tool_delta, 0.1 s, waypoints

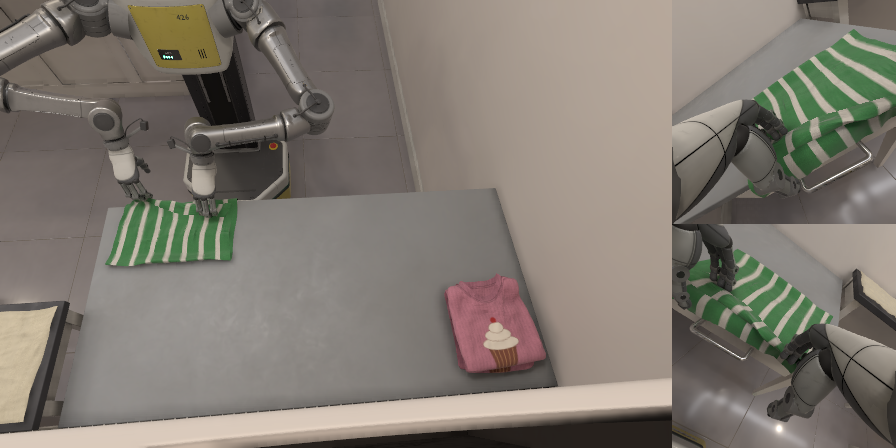R -579 1009 644, 5 98 17, 8 17 -98, 71, tips 11 7 134, 25 95 136, 7 95 136, -11 95 132. L -383 1022 589, -7 100 6, -8 -7 99, 72, tips 11 -7 134, 25 -95 135, 7 -95 135, -12 -95 132. Base. Camera 1844, 3 89 45, 100 -3 0

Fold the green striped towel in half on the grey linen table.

R500501494500500500499t500500499i500500500r500500500 L500500500500500500499t500499500i500500500m500500500r500500500
